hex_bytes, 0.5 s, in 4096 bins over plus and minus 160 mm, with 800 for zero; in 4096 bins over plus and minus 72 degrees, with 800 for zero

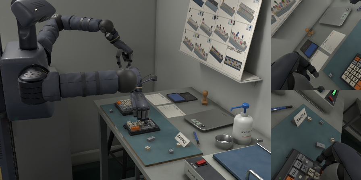R 41 738 1501, 1 100 5, 34 5 -94, 14, tips 15 26 124, 15 67 126, 6 44 73, -10 40 66, -21 39 59. L -57 571 1817, -8 100 0, -100 -8 -2, 11, tips 15 -28 125, 15 -65 126, 6 -44 74, -10 -40 66, -21 -39 59. Base. Camera 793, 0 36 93, 100 -1 0

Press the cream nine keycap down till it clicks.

8098C97716EF7DF7FCD9D800800800800800800800800800800800800800800800800800800800800800E34800800800800800800800800800800800800800800800800800800
